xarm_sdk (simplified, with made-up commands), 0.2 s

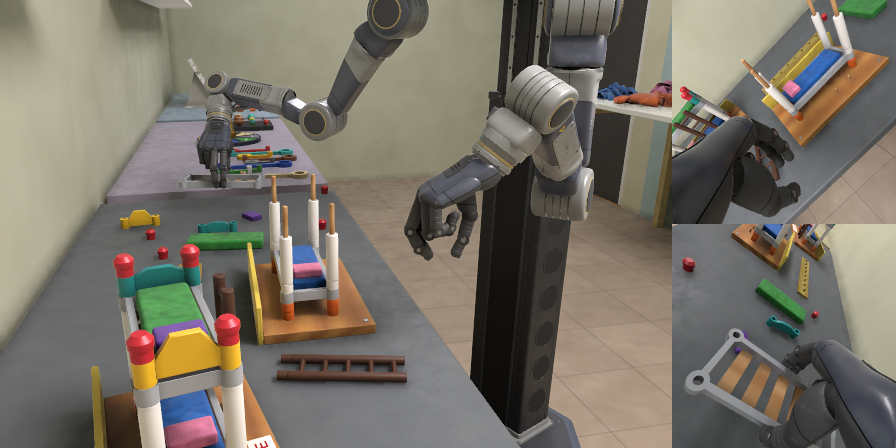R 345 -550 81, 0 0 -100, 59 81 0, 71, tips 15 6 125, 24 92 126, 6 92 125, -10 40 59, -21 39 54. L 364 218 132, 0 0 -100, -81 59 0, 25, tips 15 -27 124, 23 -67 126, 7 -67 125, -10 -40 66, -21 -39 59. Base. Camera 929 761 426, -55 -78 -32, -82 58 -1
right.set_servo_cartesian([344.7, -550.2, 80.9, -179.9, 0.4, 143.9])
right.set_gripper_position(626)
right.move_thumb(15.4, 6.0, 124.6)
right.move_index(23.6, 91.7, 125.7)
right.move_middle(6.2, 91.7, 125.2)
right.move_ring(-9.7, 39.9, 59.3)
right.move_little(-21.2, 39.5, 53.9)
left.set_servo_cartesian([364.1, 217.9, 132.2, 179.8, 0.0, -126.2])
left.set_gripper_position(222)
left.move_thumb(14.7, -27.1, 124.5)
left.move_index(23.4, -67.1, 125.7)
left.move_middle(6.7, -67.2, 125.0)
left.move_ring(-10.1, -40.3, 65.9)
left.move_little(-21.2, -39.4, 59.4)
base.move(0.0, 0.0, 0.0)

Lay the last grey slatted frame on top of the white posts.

right.set_servo_cartesian([349.8, -530.4, 129.9, -179.9, 0.3, 140.7])
right.set_gripper_position(497)
right.move_thumb(16.1, 25.7, 123.5)
right.move_index(22.8, 81.8, 126.3)
right.move_middle(6.2, 81.8, 124.7)
right.move_ring(-9.8, 40.5, 58.2)
right.move_little(-20.9, 39.9, 53.3)
left.set_servo_cartesian([364.2, 218.1, 132.1, 179.9, -0.1, -126.2])
left.set_gripper_position(224)
left.move_thumb(14.8, -26.6, 124.5)
left.move_index(23.9, -67.6, 125.8)
left.move_ring(-10.1, -40.3, 65.7)
left.move_little(-20.9, -39.5, 59.4)
base.move(0.1, 0.0, 0.0)
